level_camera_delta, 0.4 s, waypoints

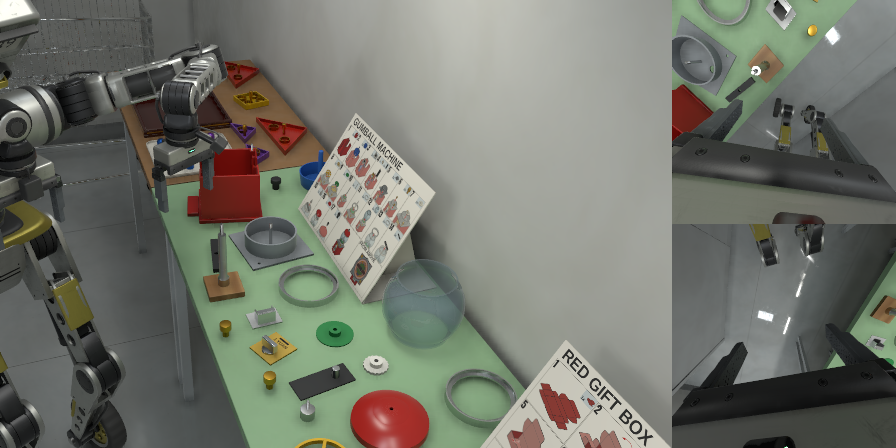R -509 733 1076, 0 100 0, 61 0 79, 110. L -263 758 1259, 0 100 0, -61 0 -79, 110. Base. Camera 1024, 3 54 84, 100 -5 0

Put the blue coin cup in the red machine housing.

R501501499500500500500 L501501499500500500500 B497500514
